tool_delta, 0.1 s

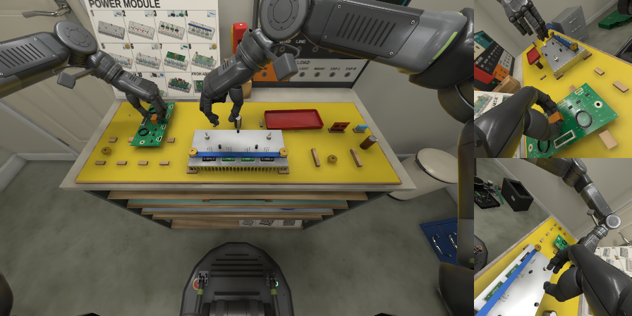R -33 278 295, -3 100 2, -99 -2 -11, 23, tips 15 28 125, 24 65 125, 6 66 125, -10 40 66, -22 39 60. L -268 363 389, 0 100 -4, -100 0 1, 13, tips 15 -33 125, 23 -60 125, 6 -60 125, -10 -42 56, -22 -41 52. Base. Head 0 45. Camera 411, 0 84 54, 100 0 0

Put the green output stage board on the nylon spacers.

R513448496501501486501t500500500r500500500l501500499 L502496469501500502488t502478492i499511496m500511495r500498499l500499499 B500500500
